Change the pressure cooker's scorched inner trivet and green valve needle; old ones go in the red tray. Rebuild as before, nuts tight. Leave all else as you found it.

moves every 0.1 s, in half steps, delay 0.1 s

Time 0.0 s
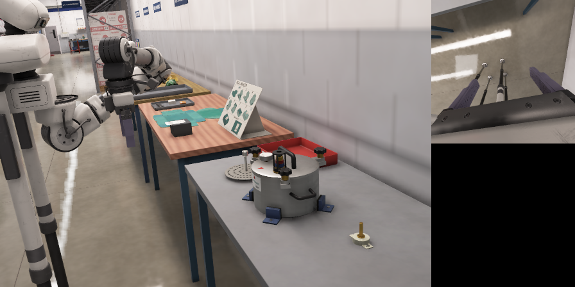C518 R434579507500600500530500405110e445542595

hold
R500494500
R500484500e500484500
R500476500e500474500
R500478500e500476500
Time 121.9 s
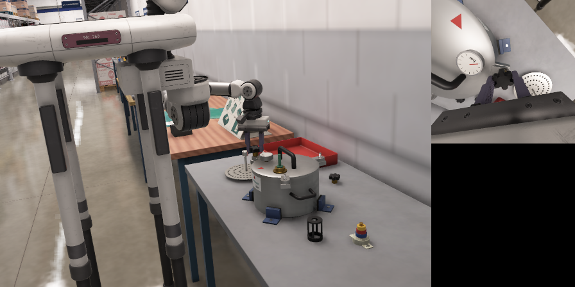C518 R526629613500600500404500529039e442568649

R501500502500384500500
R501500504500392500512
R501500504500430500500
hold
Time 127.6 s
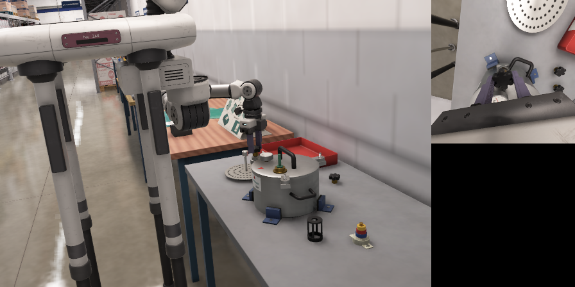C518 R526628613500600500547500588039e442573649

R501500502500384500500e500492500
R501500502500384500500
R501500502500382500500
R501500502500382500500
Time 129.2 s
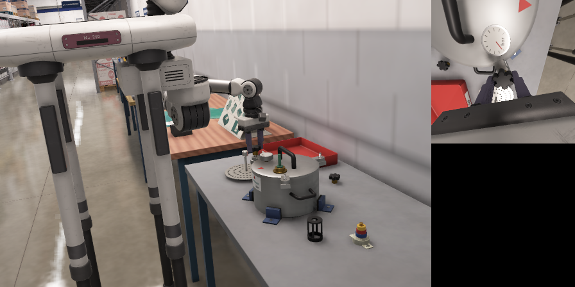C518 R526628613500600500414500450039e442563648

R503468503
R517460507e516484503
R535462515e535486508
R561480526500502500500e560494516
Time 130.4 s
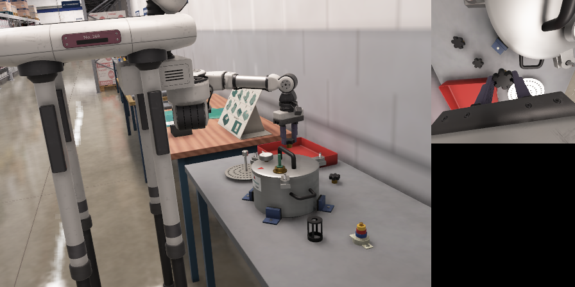C518 R563629629499600500411499455039e476565654

R583552537502504499500e573532493
R583554537502504499500e574536489
R583554537501504498500e575538485
R580558534501504498500
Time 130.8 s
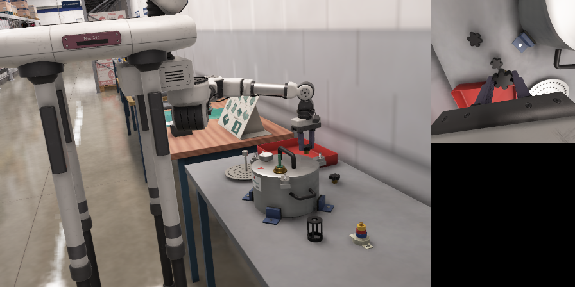C518 R581640637499600500410499457039e492573653

R576564533502504499500
R574568532502504499500
R566572530501504498500
R546570520
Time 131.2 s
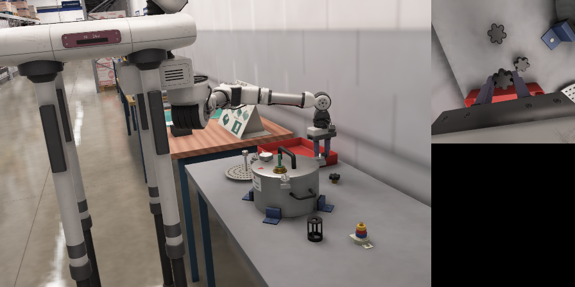C518 R598653644499600501408499460039e508581647

R526564512
R510546507
R503528503
R500512500
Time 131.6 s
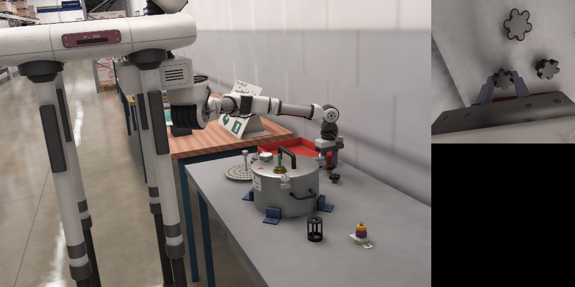C518 R605667647500600500408500461039e516589642

hold
hold
R500500500
hold
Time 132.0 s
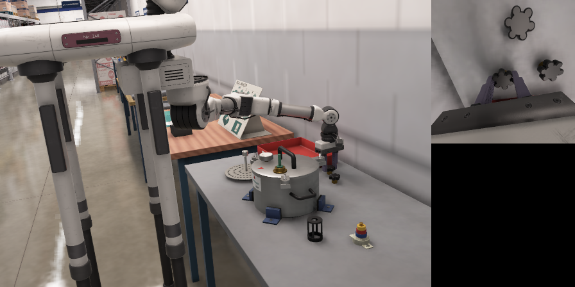C518 R605667647500600501408501461039e516589643

hold
hold
R500500500500500500513
hold
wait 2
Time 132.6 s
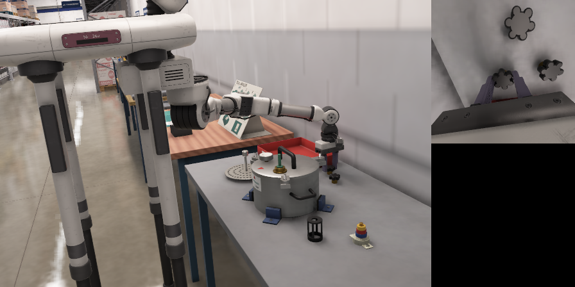C518 R605667647500600500408500461047e516589642

hold
hold
R500488500
R498472499500500500488
R493444494
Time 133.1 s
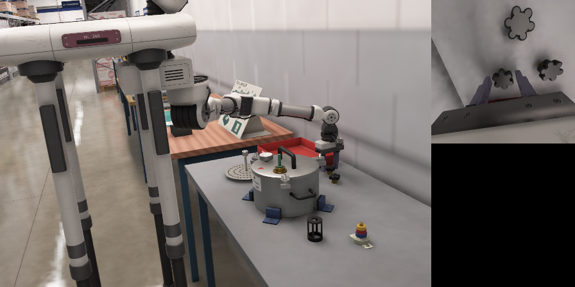C518 R605666647500600500408500461052e516588643

R488420486500502500500
R475412472
R463418458499502502500
R455426449499504502500
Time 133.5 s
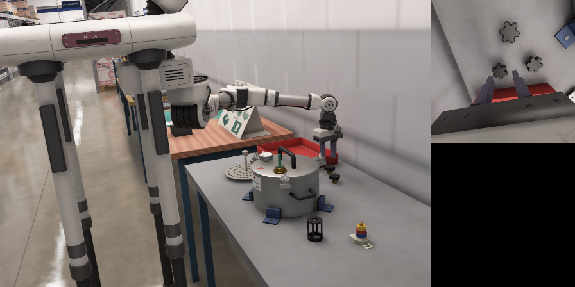C518 R602651644500600501408501462040e512580646

R450434443
R445438438498504499500
R442442435
R441446432499504502500
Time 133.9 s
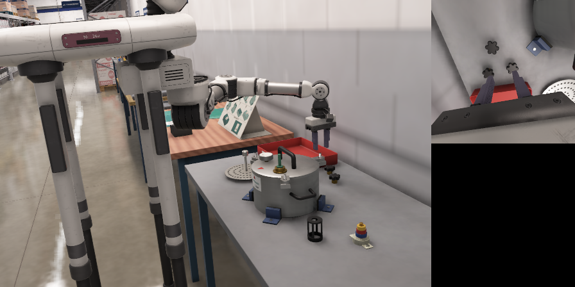C518 R589635630501600501407501465040e499569650

R441450432499504502500
R439454432498504501500
R438456429498504501500e467478505
R438458427499506502500e472480504
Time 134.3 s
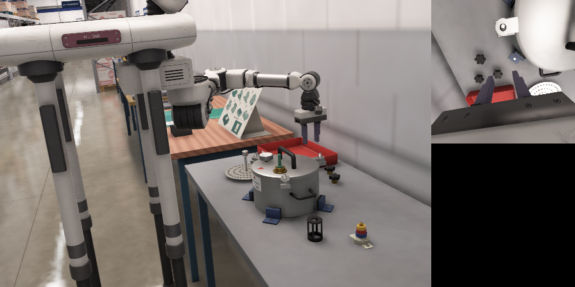C518 R578625618500600501406501467040e493563651

R438460427e477478501
R436464427498504501500
R434470426498504501500
R436480427498504499500
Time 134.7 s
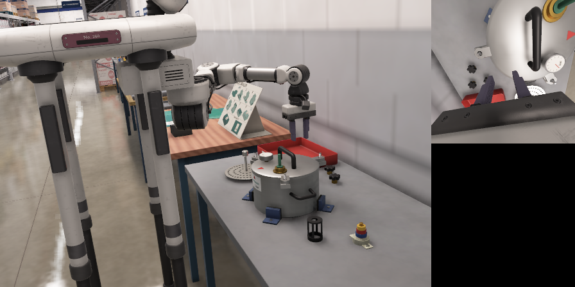C518 R562616601500600501404500470040e487557652

R441490430500504500500
R458504450499504502500
R477514472
R491514489
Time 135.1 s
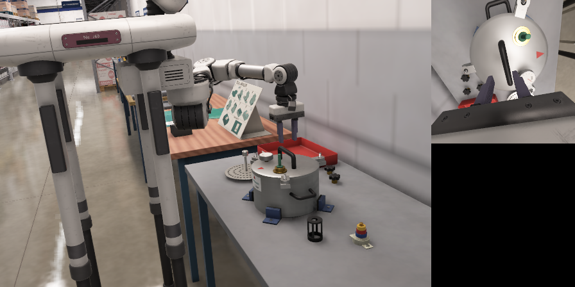C518 R551615589500600502404500473040e486555651

hold
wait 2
R500500500
R500502500
R500510500
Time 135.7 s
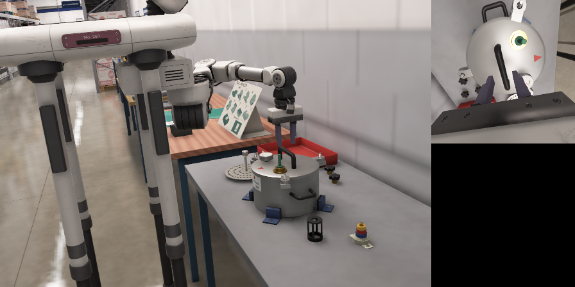C518 R550616588500600501404500473040e486556651

R501524498
R501540498e504528507
R500550500e505530506
R498542499
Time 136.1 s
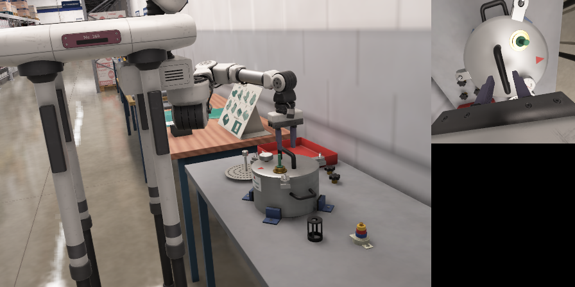C518 R551621587500600501404500473040e487559652

R498528499
R500514500
hold
R500500500
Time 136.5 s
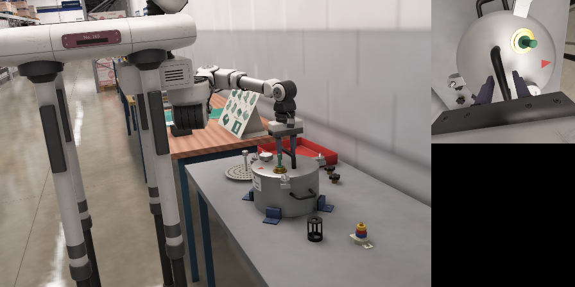C518 R550628587500600501404500473040e488562652

R500500500498500499460
hold
R500500500
hold
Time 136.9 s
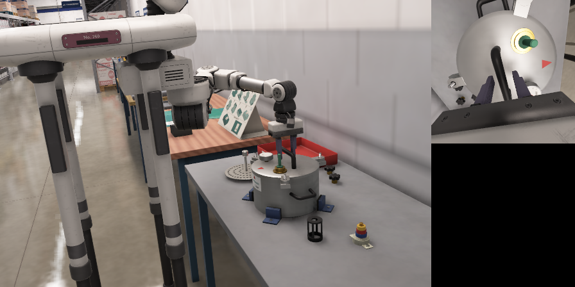C518 R550628588500600500404500473040e487562653

hold
hold
hold
hold
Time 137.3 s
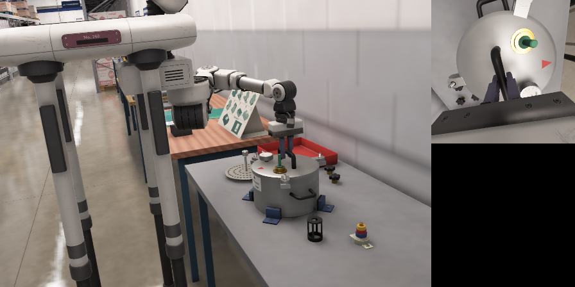C518 R550628587500600500404500473015e487562653

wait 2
R498490499
R498480499
R496468499
R494462498
R496456499
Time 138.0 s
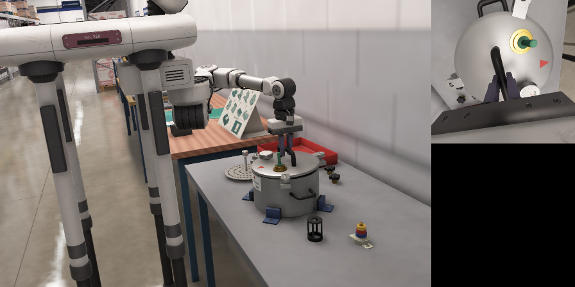C518 R550625587500600500404500473015e486561652

R498458499
R500454500
R503446497
R520438487
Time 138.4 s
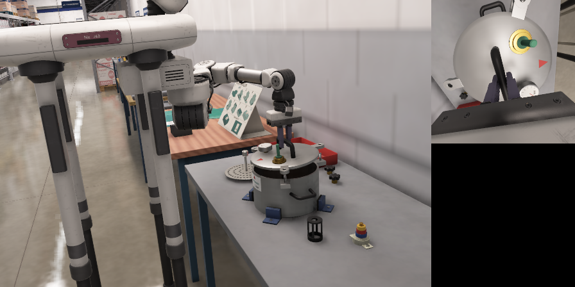C518 R550617587500600500404500473015e485557652

R542438479e550476486
R568448468e578480477
R584460462e591478469
R590472456
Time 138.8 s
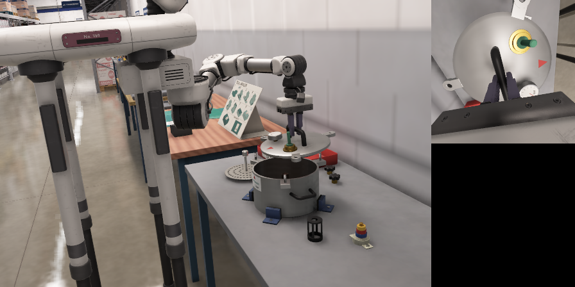C518 R563606581499600500404500473015e500551647

R593482455
R593492455
R592498456
R592506456
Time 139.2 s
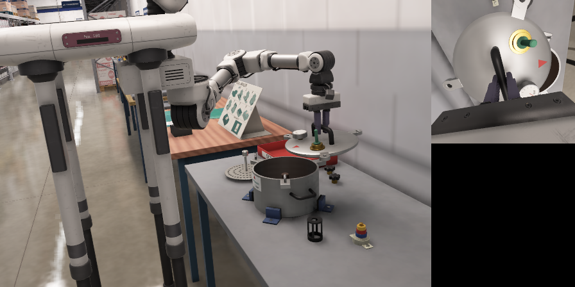C518 R580605572499600500404499473015e516549640

R592512456
R590520458
R587528459
R582538462
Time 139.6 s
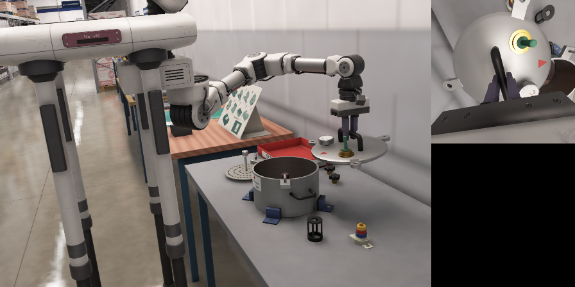C518 R603611562499600500404499473015e537553624

R577546465501500498500
R572556469e554546445
R563566471e546552449
R551576476e539548453
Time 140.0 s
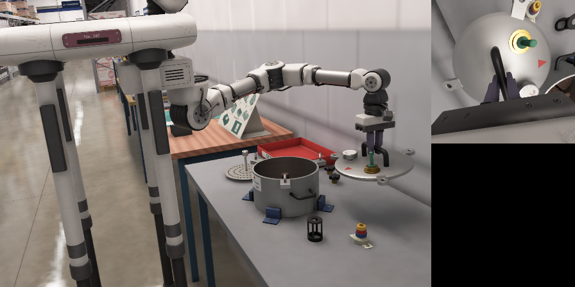C518 R617622555500600500404500473015e546559615

R541582483
R524586490
R512586495
R504578499
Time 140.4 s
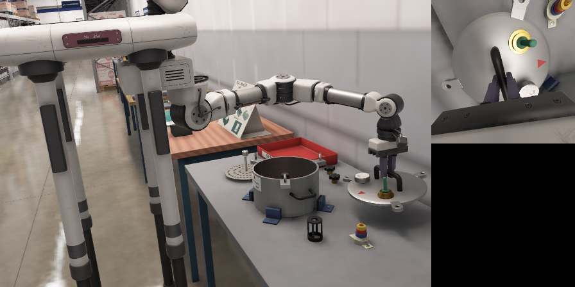C518 R624642551500600500404500473015e552570607

R501564502
R498544501
R497528503
R502516501
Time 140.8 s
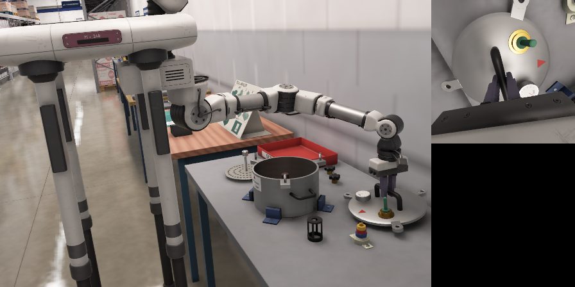C518 R625658551500600500404500473015e553580605

R503510503
R504510501
R502508501
hold
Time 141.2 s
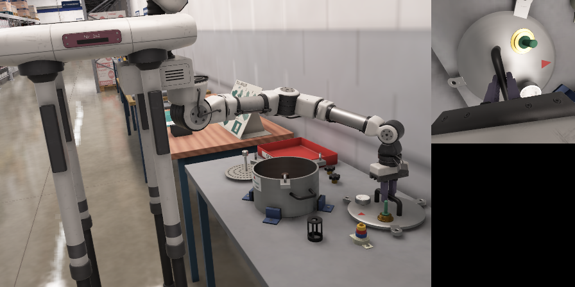C518 R626660551500600500404500473016e554581604

R500502500
hold
hold
R500492500500500500500
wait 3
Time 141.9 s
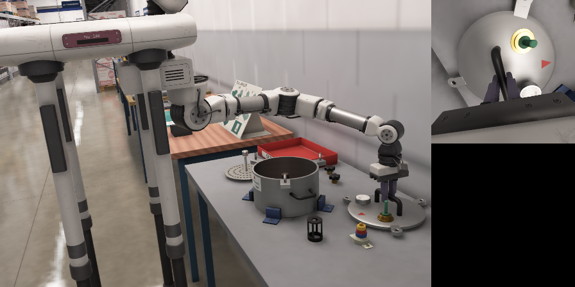C518 R626660551500600500404500473015e554581604

R498490499
hold
hold
R500490500
R500498500500500500518
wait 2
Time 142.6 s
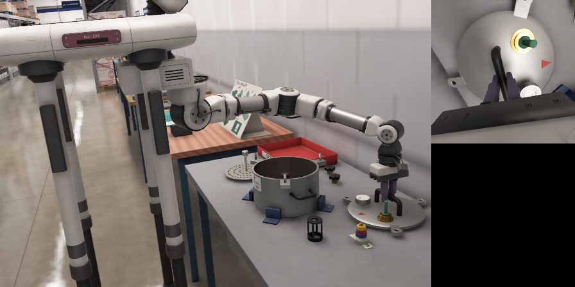C518 R626660551500600500404500473015e554582604

hold
hold
hold
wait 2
R500500500
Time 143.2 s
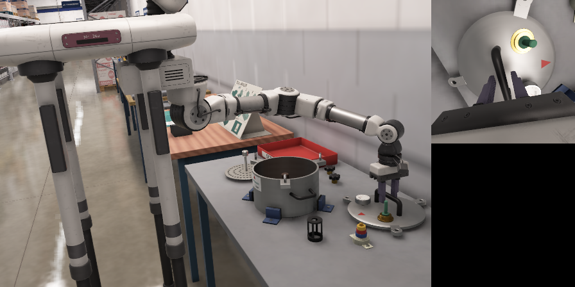C518 R626660551500600500404500473033e554581604

R500492500
R502478501502502499500
R500452500
R497432495500504500490
R488440476498524499500
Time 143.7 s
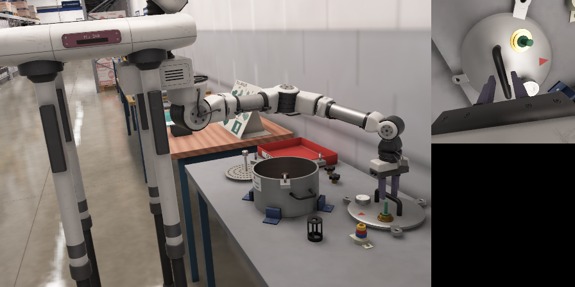C518 R626655551500600501403501474033e554578604

R476462453499546502500
R469488435499564502500
R465504427500570500500
R471512443500556500500
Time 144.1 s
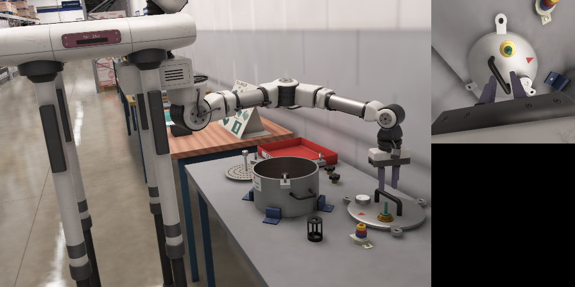C518 R621646543500600500400500504023e555574603

R483510466500536500500
R492506483500518500500
hold
hold
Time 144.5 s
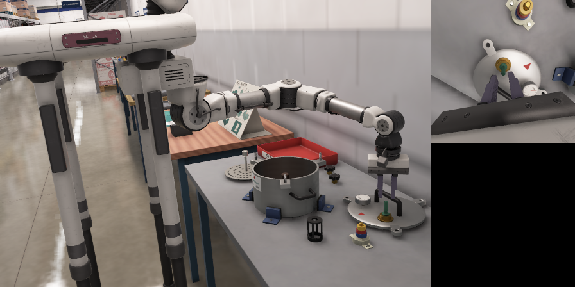C518 R617648534500600501406500534023e556574600

hold
R499516502
R499532502
R500540500
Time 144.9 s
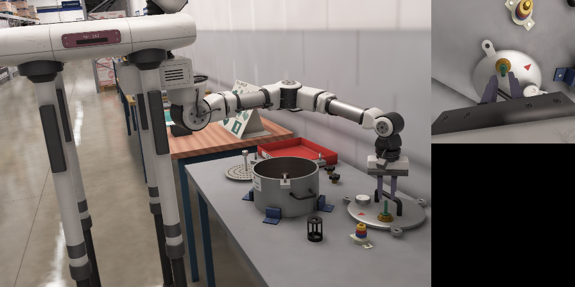C518 R617650534500600500406500534023e556575600

R500534500
R500520500
R500506500
hold
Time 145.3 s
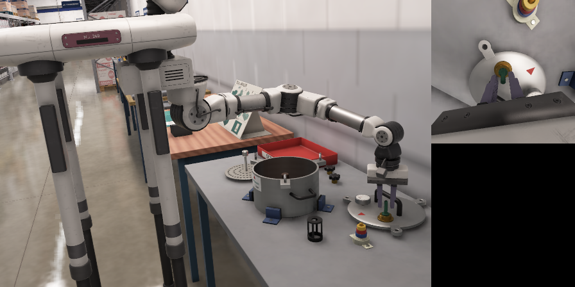C518 R617656534500600500406500534023e556579599

R500500500500500500476
hold
hold
hold
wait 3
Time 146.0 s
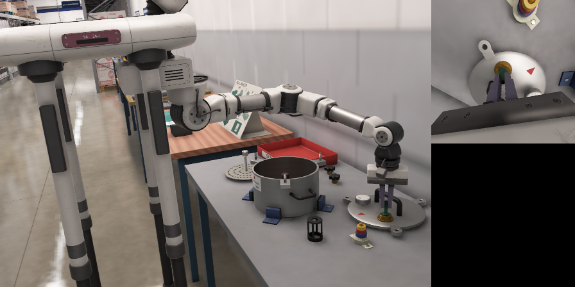C518 R617656534500600500406500534008e556579599

hold
R500484500
R500464500
R500442500
R499424502
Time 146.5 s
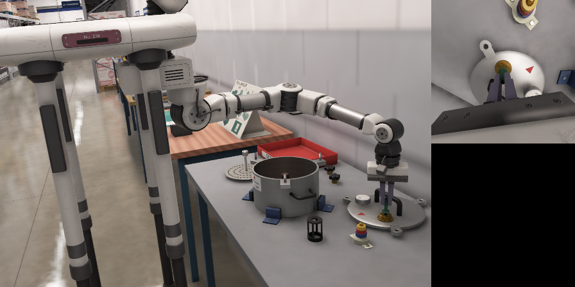C518 R617653534500600500406500534008e556577600

R498408508
R494402519502502501500
R487408544504504499500
R482422568507506498500
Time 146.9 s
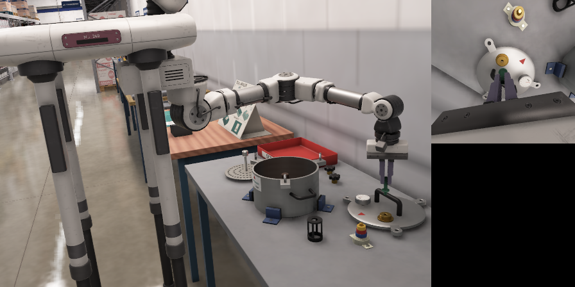C518 R616634536501600501406500534008e554567602

R479440586509508497500
R474456595511508497500
R474468601511508497500e450478564
R473474605511510497500
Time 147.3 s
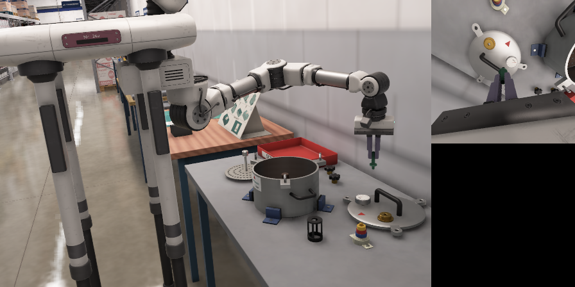C518 R612620553504600507408501539008e546557614

R473482607512510495500
R473486607512510495500
R473492607512510495500
R473494607512510495500
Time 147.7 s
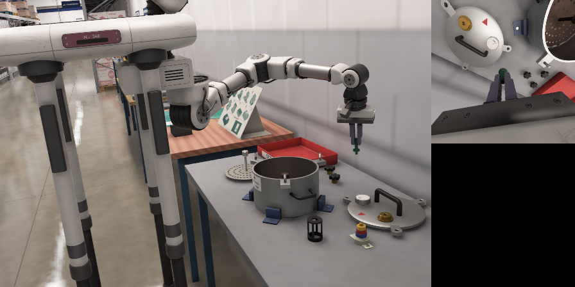C518 R605616579509598516412500547008e530552631

R473498607512508495500
R473500607510508495500
R473502607511510493500
R473504607511510493500
